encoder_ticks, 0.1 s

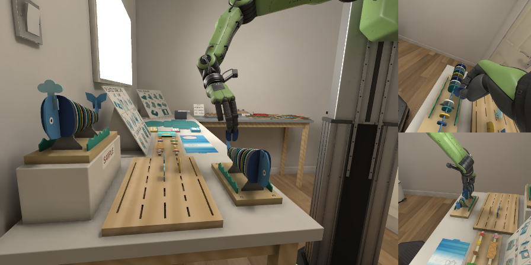R joints -55 81 77 35 76, 285 -503 157, 1 25 -97, 96 28 8, 0, tips 16 42 123, 22 56 125, 4 55 124, -10 40 66. Torso joints 875. Base. Camera 904 -457 250, -96 -22 -18, -23 97 3
1425,2969,2927,2444,2911,0,16,42,123,22,56,125,4,55,124,-10,40,66,875,0,0,2048

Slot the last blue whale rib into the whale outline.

1411,2994,2947,2475,2861,0,17,52,119,21,50,123,4,50,122,-10,40,66,875,0,0,2048
